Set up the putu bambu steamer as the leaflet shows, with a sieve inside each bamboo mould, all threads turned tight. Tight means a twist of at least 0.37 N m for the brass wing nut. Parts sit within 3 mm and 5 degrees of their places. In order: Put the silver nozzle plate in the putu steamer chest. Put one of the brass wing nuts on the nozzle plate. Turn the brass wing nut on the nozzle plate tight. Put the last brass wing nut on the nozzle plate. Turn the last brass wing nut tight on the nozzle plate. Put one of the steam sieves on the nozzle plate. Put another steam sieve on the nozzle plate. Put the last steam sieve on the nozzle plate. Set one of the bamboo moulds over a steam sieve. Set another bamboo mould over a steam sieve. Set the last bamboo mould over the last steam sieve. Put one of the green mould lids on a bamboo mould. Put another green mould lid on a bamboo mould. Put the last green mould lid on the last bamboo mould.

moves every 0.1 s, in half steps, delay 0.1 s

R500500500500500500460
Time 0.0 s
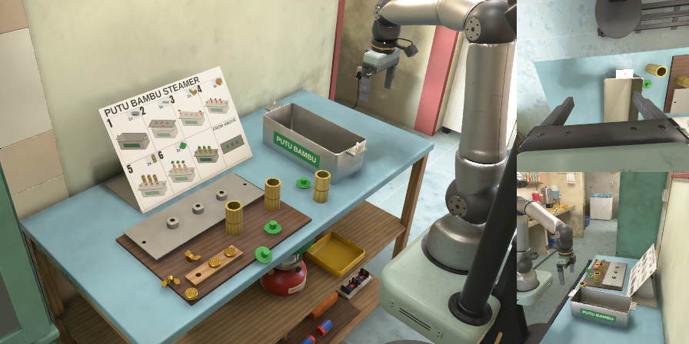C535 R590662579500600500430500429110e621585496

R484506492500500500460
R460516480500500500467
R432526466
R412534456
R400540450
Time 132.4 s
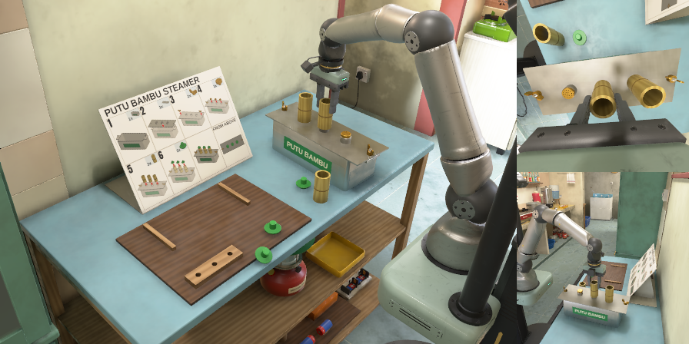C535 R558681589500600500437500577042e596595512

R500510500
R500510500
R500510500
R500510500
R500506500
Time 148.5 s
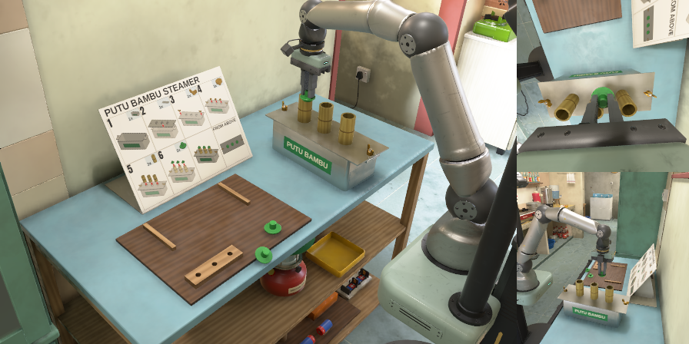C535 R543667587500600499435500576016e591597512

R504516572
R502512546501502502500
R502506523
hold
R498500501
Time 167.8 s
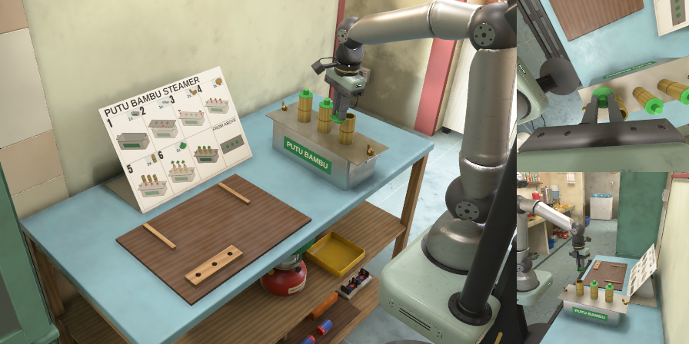C535 R564668559497600502456497590016e620584489

R542510569498528497500
R528508547499514498500
R514504522
R504502509502502499500
hold
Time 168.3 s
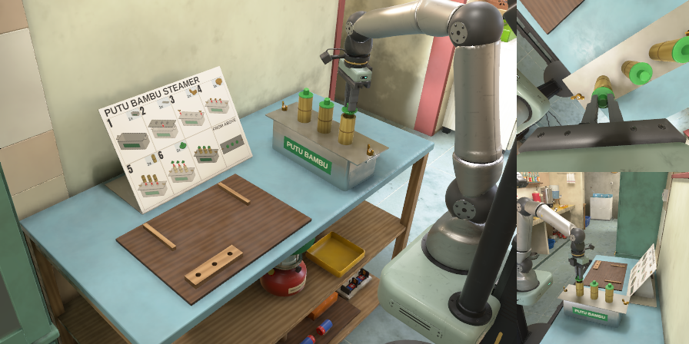C535 R572671573500600500473500596016e613586497

hold
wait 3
R500502500
R499506498
R499510498
R499510498
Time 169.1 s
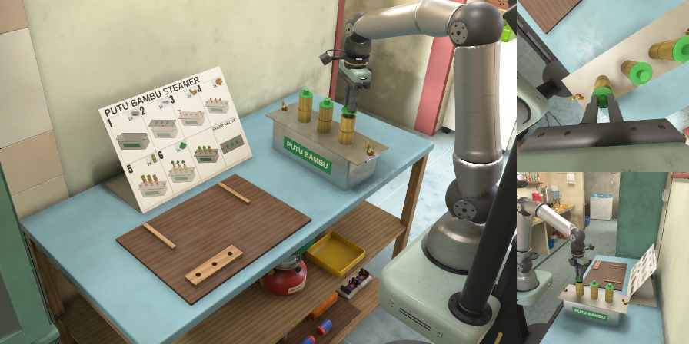C535 R572671573500600500473500596016e613586497

R500510500
R500510500
R500510500
R500508500
R500508500
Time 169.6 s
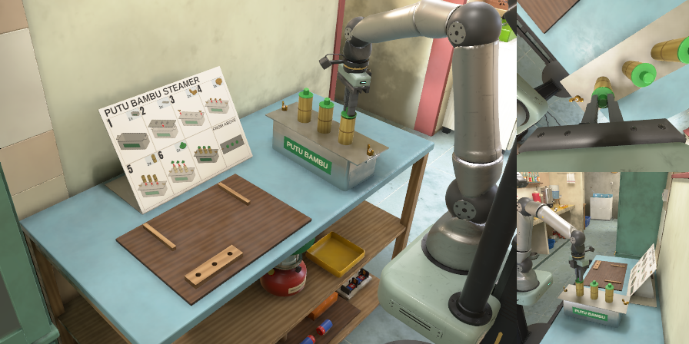C535 R572674573500600500473500596016e612586497

R500510500
R500508500
R500500500
hold
hold
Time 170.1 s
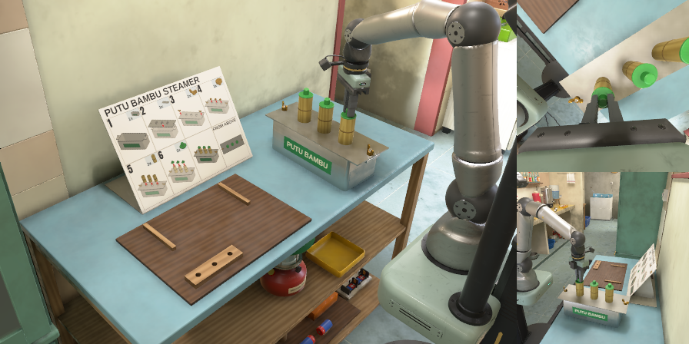C535 R572675573500600500473500596016e612586497

hold
hold
hold
R500500500500500500534
hold
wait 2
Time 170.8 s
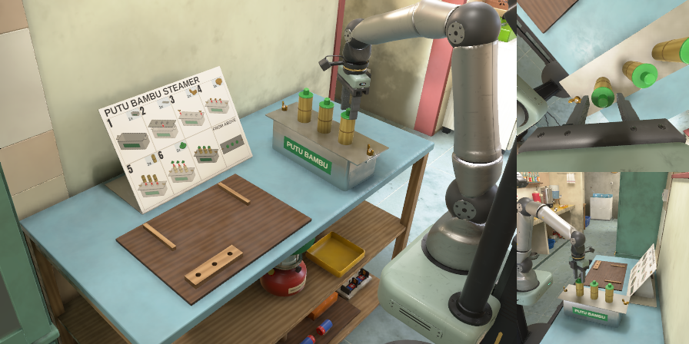C535 R572675573500600500473500596050e612586497

R500498500
R502482499
R504462495
R513448480
R522444463
R530446453
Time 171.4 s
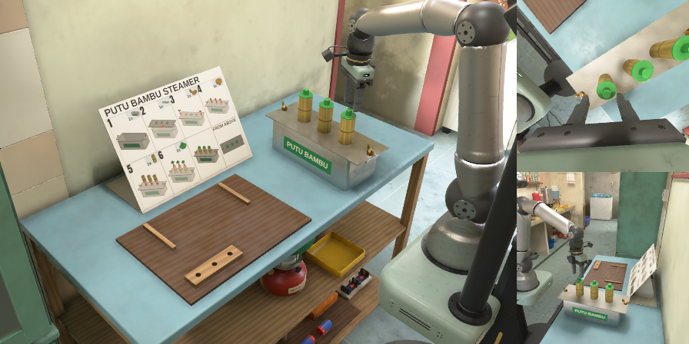C535 R573668571500600501473499596050e615585494

R529454456
R522466466
R515478476
R506490488
R502496496
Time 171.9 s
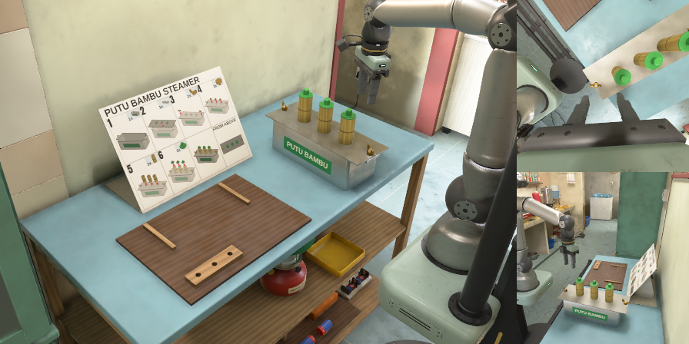C535 R580656561500600501473499596050e627583485

hold
hold
hold
hold
hold
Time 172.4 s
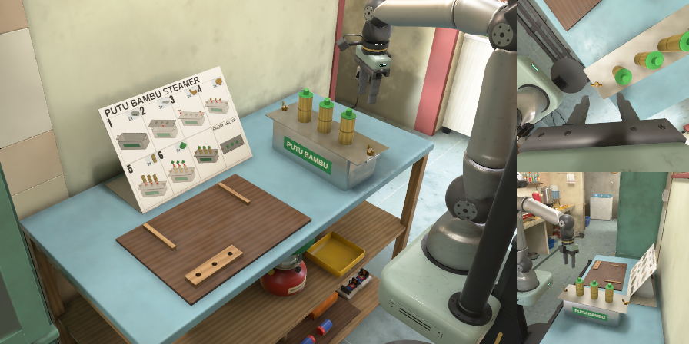C535 R580656560500600500473500596050e628583485

hold
hold
hold
hold
hold
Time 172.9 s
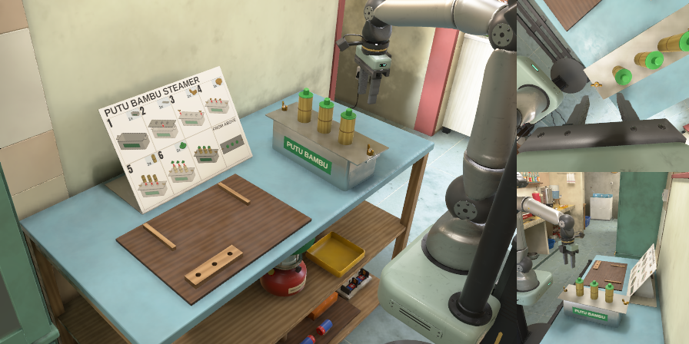C535 R580656560500600500473500596050e628583485

done
